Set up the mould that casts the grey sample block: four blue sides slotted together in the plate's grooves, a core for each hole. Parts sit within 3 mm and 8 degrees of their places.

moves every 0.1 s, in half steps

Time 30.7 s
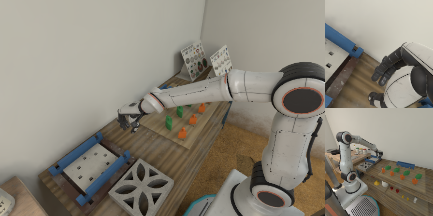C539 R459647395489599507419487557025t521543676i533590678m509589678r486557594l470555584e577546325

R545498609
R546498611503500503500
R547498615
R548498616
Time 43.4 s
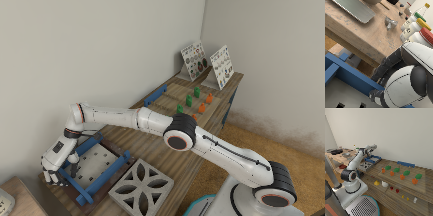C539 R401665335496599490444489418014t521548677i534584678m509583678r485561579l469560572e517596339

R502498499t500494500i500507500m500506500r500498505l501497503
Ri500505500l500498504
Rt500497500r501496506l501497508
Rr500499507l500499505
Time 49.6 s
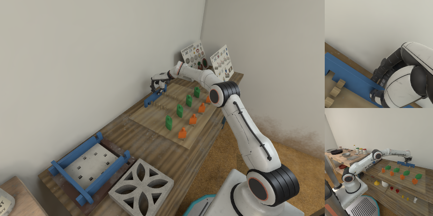C539 R490665505484598511419481555009t521550676i534580678m509581678r486557591l470556581e566591388

R501486497r500500496l501501496
R501464497r500500496
R500432496r500501496l500501497
R498404490r500501496l500501497
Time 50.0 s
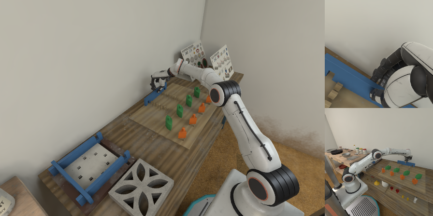C539 R490658505484598511419481555009t521550676i535580678m508581678r486557586l470557577e566589387

R488400468499494498500
R470418433501486497500t506540482r499501496l500501497
R457448405500474496500
R452472390499462494500
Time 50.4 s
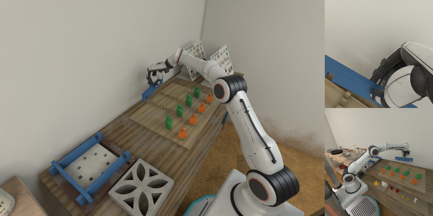C539 R484641492485598510413481546008t520550676i535579678m508581678r486558581l469559574e566579380

R451492386499454492500r500502498l500501499
R448498385499452494500
R448500385498452495500
R449498383496452495500
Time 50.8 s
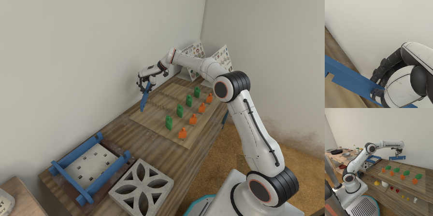C539 R472640468487599507402486513008t520551676i535579678m508581678r486560580l469560573e563573373

R450498384496452495500
R448498385496452495500
R447500383494452496500
R449500387494452496500
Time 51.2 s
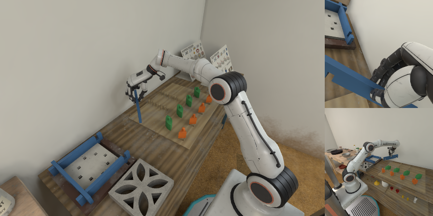C539 R461640443489599501403489478008t520551676i535579678m508581678r486560580l469560573e557572368

R451498386495452498500
R450498384495452498500
R448498385493452499500
R449500387494452501500
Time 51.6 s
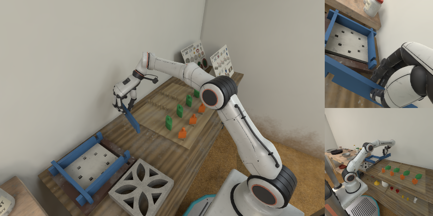C539 R449640417491600496417490445008t520551676i535579678m508581678r486560580l469560573e549575365

R448500385494452501500
R451500386496456500500
R452504390496464500500
R455510395496476500500
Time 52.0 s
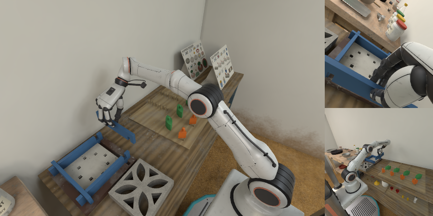C539 R438640393493599492440489421008t520551676i535579678m508581678r486560580l469560573e538581361

R465518417496490500500
R479526444
R492524473
R498512490
